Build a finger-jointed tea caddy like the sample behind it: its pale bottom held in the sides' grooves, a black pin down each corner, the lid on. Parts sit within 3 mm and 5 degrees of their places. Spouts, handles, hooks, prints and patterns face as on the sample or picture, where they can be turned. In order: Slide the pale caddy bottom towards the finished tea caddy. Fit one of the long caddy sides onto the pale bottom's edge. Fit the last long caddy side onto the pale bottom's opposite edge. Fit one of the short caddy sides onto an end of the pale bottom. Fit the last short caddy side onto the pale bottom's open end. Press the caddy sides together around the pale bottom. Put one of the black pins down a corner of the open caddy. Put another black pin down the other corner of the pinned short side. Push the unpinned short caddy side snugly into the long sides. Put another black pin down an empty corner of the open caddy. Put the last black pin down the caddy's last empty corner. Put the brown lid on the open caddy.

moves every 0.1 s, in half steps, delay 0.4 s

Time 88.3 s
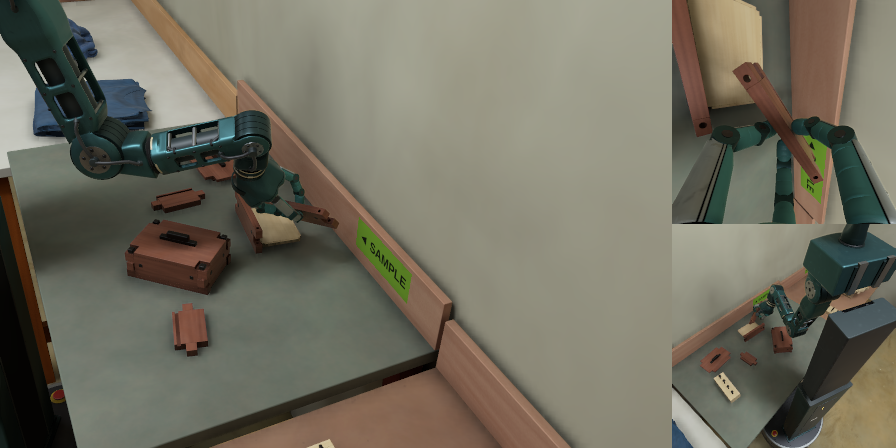C535 R492689539559573534579439494018t500484651i516509652m486508651e407650516

R488474523449438476500
R492482523448438481500
R496490524449436486500
R500500526448434492500
R504512527446436498500
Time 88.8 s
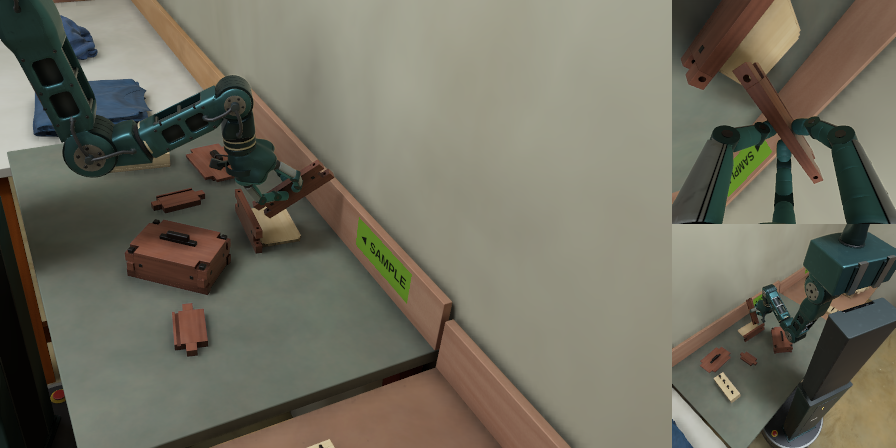C535 R488681546558572538545433559018t500484651i516510652m486508651e402651520

R508520529447436504500
R514530530450434511500
R518538531452434514500
R521544533455432521500
R524550532458432525500
